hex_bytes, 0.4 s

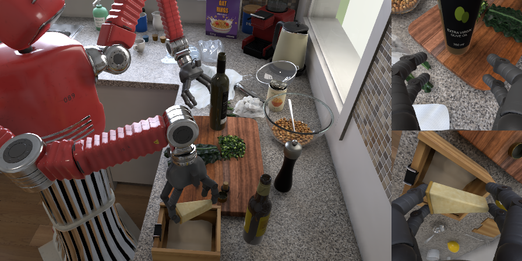R -7 677 493, 10 98 -14, 86 -1 51, 82, tips 18 -48 147, 18 51 148, -18 57 147, -18 -50 147. L 36 724 1023, 44 65 -61, -81 0 -59, 88, tips 18 52 147, 18 -52 146, -18 -52 146, -18 52 147. Camera 820, 0 65 76, 100 -1 0

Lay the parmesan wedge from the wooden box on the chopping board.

9178D77B37678034827658008008008008008008008008008008008008008008008008008004CC800800800800800800800800800800800800
